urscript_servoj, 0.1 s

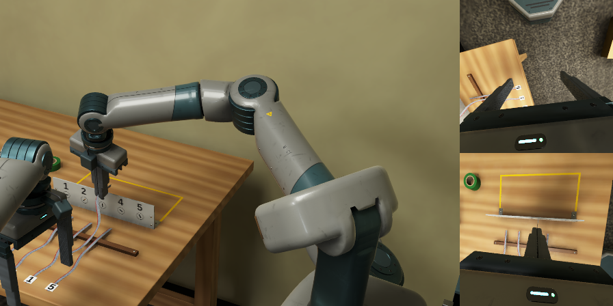R joints 116 40 -124 76 95 -77 -57, 753 -427 101, 20 -24 -95, -98 -2 -20, 0. L joints 100 1 -86 72 98 -97 72, 630 -95 123, 0 0 -100, 0 100 0, 128. Torso joints 551. Camera -53 525 879, 39 -79 -47, -88 -46 5
servoj([2.0193, 0.6964, -2.1599, 1.3289, 1.6513, -1.3370, -1.0035]) # right
rq_move(254) # right
servoj([1.7421, 0.0168, -1.5059, 1.2632, 1.7121, -1.6862, 1.2614]) # left
rq_move(0) # left
set_torso([0.551])

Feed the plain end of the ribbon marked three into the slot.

servoj([1.9641, 0.5695, -2.1771, 1.2033, 1.6772, -1.4394, -1.0820]) # right
rq_move(255) # right
